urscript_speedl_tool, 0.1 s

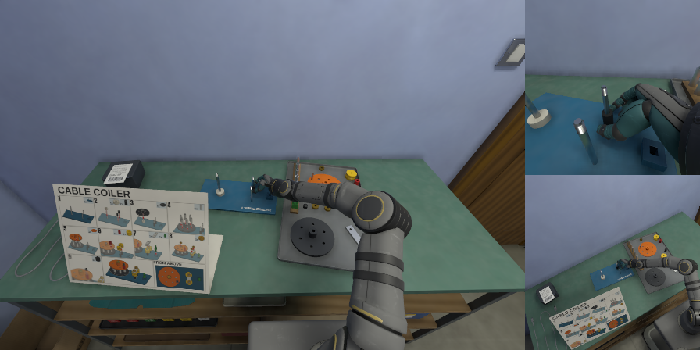R -35 640 623, -73 67 11, 15 0 99, 18, tips 13 18 104, 13 61 105, 5 37 61. Base. Camera 675, 0 68 74, 100 0 0

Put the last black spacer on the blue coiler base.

speedl(in_tool([0.044, 0.000, -0.036, 0.00, 0.00, 0.00]), a=5)
rq_move(197)
set_thumb([0.000, 0.000, 0.000])
set_index([0.000, 0.000, 0.000])
set_middle([0.000, 0.000, 0.000])
set_base([0.000, 0.000, 0.00])
